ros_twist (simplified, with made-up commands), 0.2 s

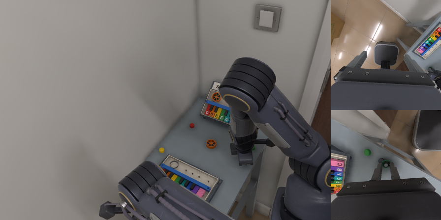R 221 -381 27, -11 -28 -95, -8 96 -28, 23. L 444 39 264, 0 0 -100, 0 -100 0, 110. Base. Camera 324 285 901, 18 -71 -68, -98 -13 -12

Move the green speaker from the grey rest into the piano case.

right_twist: {linear: {x: 0.001, y: -0.004, z: -0.021}, angular: {x: 0.00, y: 0.00, z: 0.00}}
right_gripper: {position: 0.023}
left_twist: {linear: {x: 0.000, y: 0.000, z: 0.000}, angular: {x: 0.00, y: 0.00, z: 0.00}}
left_gripper: {position: 0.110}
cmd_vel: {linear: {x: 0.000, y: 0.000}, angular: {z: 0.00}}
